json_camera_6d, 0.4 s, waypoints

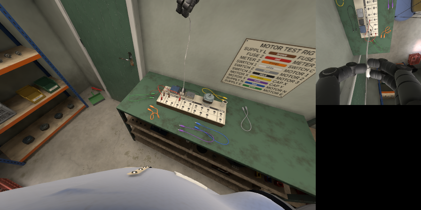R 125 -432 499, -30 41 86, -58 64 -51, 3, tips 0 -15 159, 15 6 161, -15 14 161. Base. Camera 754, -1 -62 -79
{"arm": {"position": [0.125, -0.432, 0.499], "rotation": [0.754, 0.655, -0.047, -0.584, 0.636, -0.505], "gripper": 0.003, "thumb": [0.000, -0.015, 0.159], "index": [0.015, 0.006, 0.161], "middle": [-0.015, 0.014, 0.161]}, "base": [0.000, 0.000, 0.000]}

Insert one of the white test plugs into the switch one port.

{"arm": {"position": [0.124, -0.433, 0.500], "rotation": [0.755, 0.654, -0.048, -0.584, 0.636, -0.505], "gripper": 0.000, "thumb": [0.000, -0.012, 0.157], "index": [0.015, 0.003, 0.159], "middle": [-0.015, 0.011, 0.159]}, "base": [0.000, 0.000, 0.000]}
